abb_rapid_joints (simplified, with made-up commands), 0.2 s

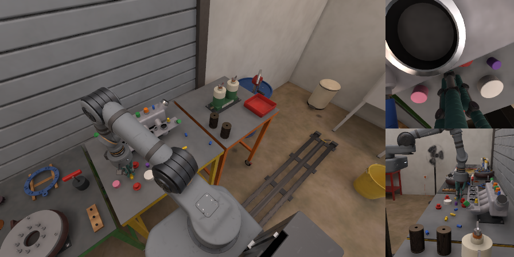R joints -7 -10 61 105 1 20 -12, 540 132 858, -6 1 -100, 32 -95 -3, 16. Torso joints 885. Base. Camera 2 122 1716, 52 -40 -76, -61 -79 0
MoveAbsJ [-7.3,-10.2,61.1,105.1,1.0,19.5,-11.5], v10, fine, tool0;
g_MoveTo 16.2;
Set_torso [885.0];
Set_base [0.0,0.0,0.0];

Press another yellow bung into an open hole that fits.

MoveAbsJ [-7.1,-10.5,57.3,108.2,0.6,19.4,-11.1], v100, fine, tool0;
g_MoveTo 0.0;
